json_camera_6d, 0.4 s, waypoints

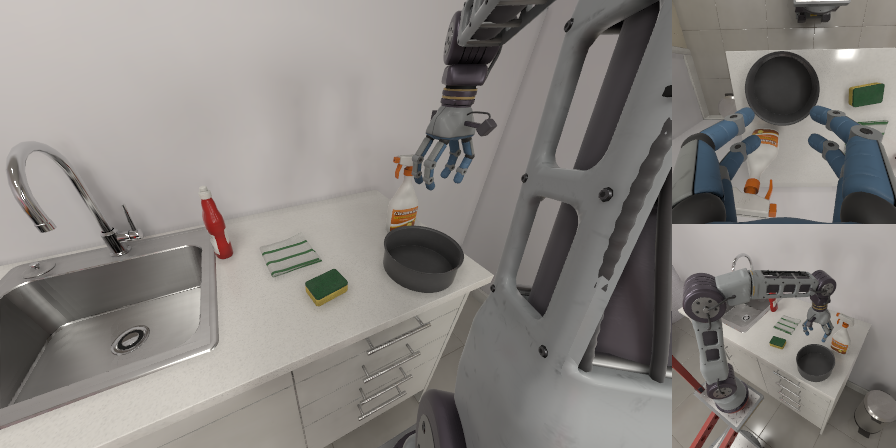R 234 -106 547, 1 84 55, -91 23 -34, 62, tips 18 -40 147, 18 37 147, -18 37 147, -18 -37 147. Camera 488, 0 -84 -55
{"arm": {"position": [0.234, -0.106, 0.547], "rotation": [0.416, 0.497, -0.762, -0.910, 0.232, -0.345], "gripper": 0.062, "thumb": [0.018, -0.040, 0.147], "index": [0.018, 0.037, 0.147], "middle": [-0.018, 0.037, 0.147], "ring": [-0.018, -0.037, 0.147]}}

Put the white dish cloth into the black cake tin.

{"arm": {"position": [0.139, -0.078, 0.571], "rotation": [0.424, 0.499, -0.756, -0.906, 0.233, -0.354], "gripper": 0.039, "thumb": [0.018, -0.027, 0.145], "index": [0.018, 0.020, 0.144], "middle": [-0.018, 0.020, 0.144], "ring": [-0.018, -0.020, 0.144]}}
